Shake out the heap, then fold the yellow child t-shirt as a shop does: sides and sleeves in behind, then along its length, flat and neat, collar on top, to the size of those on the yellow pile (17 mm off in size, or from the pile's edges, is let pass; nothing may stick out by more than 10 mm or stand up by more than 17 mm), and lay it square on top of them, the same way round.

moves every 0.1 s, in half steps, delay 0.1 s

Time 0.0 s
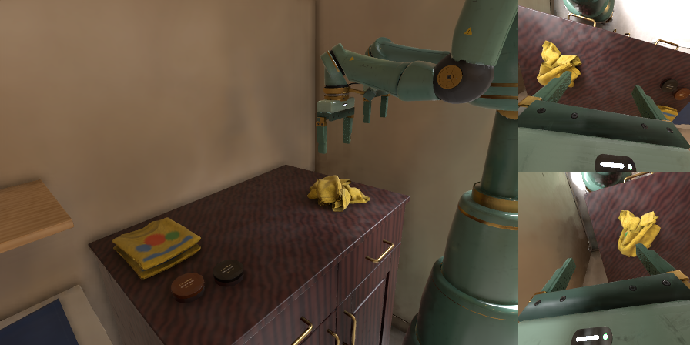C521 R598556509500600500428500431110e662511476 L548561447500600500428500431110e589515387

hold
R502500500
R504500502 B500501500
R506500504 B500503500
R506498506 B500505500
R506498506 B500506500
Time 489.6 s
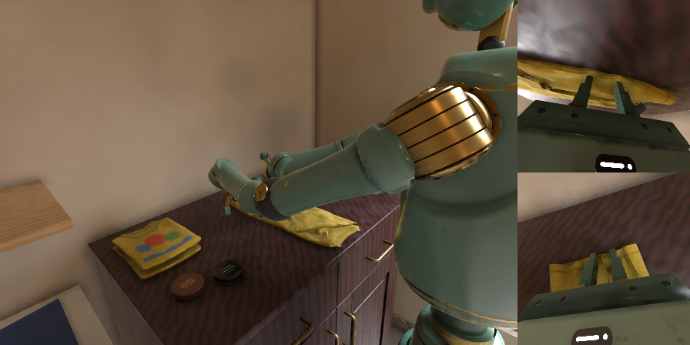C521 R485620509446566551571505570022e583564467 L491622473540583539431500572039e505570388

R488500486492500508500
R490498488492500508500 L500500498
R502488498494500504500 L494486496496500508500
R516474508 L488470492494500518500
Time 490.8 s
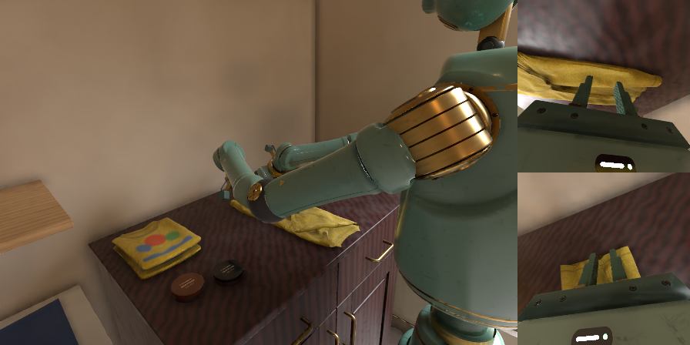C521 R488614510442567546571513569022e591565476 L488614471526590534431492572039e501569385

R506498506504496498500 L486496506507518522500
R508496506504496496500 L482492508507524526500
R508496508502494496500 L482492508509526528500
R508494508504494496500 L482492508509526528500
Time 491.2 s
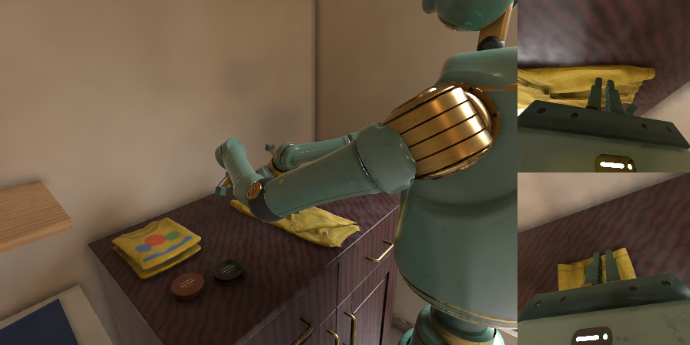C521 R489613511443568546569510571008e592565477 L485613473517592535444480580009e501569385

R508496508504494496500 L482496508509524528500
R508496506504494496500 L484492510509524528500
R508496506504494496500 L484492510507524528500
R508494506504494496500 L482492510507526528500
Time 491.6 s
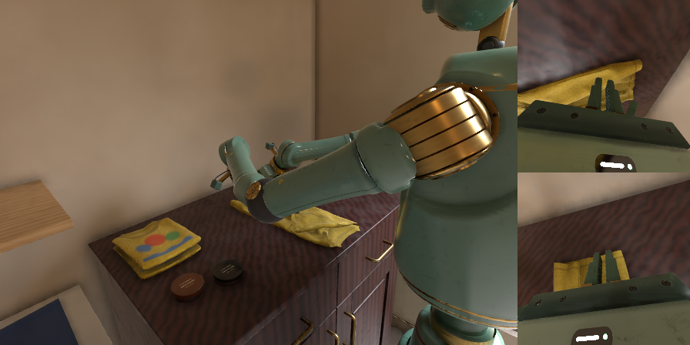C521 R490613512442568545566506575008e593565479 L481612475505592539465465587009e501569384

R508494508504496496500 L482492510509526528500
R508496508504496496500 L482492508509524528500
R506496506502494496500 L482492508509524528500
R508494506502494496500 L484492510509524528500
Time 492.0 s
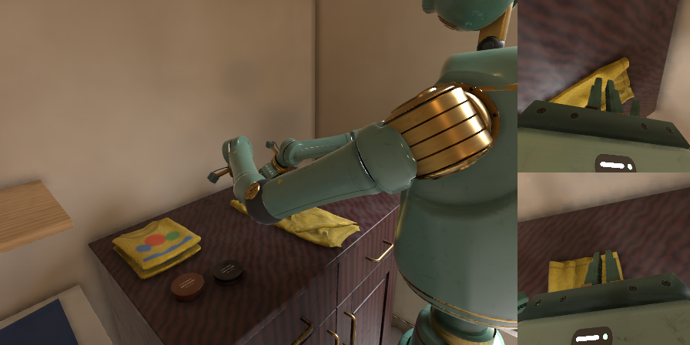C521 R492612514443569545564502577008e595564481 L478610477494590544489456589009e500569383

R508494508504494496500 L486492510509526528500
R506498506 L488496512505526526500
R504500502500496500500 L490500516499524526500
L494502518497524528500
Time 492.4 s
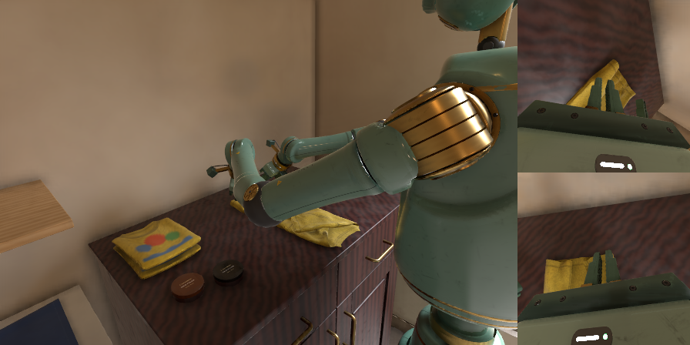C521 R493611515443569544561500579008e596563482 L475609479485586549515453587009e499569382

R504500502500498500500 L496502518499526528500
R502500502500498500500 L496502518499526528500
R502500502500496500500 L496502518499524528500
L496502518499524528500
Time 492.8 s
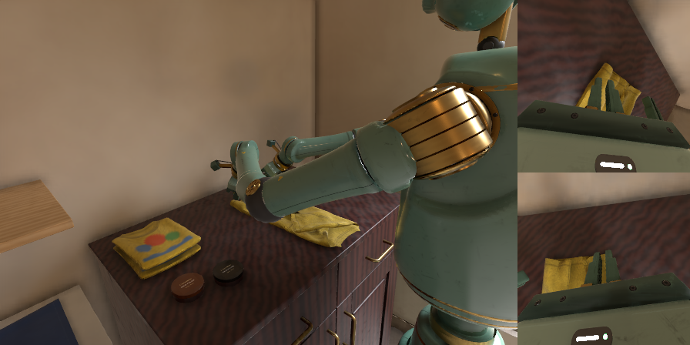C521 R494612516442569543559500580008e597564483 L474610483478584550537459584009e500568384

R504500502500496500500 L496504518497526528500
L496502518497526528500
R502500502500496500500 L496502518499524528500
R502498502 L496502518499524528500
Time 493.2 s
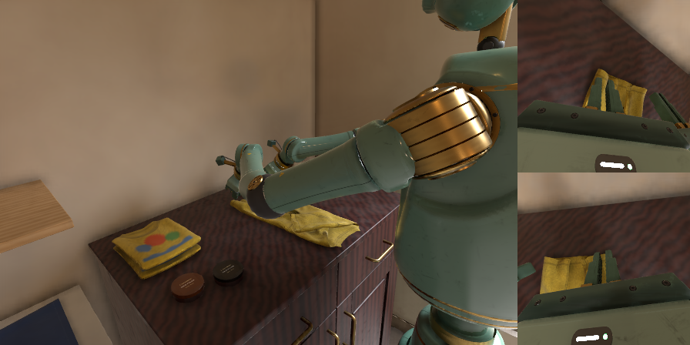C521 R494612516441569541557500582008e598563484 L472611487470579554561473574009e501567386

R504498502500498500500 L496502518499526528500
R504500502500498500500 L496502520499526528500
R502500502500496500500 L496502520497526528500
R502500502 L496502518497524528500
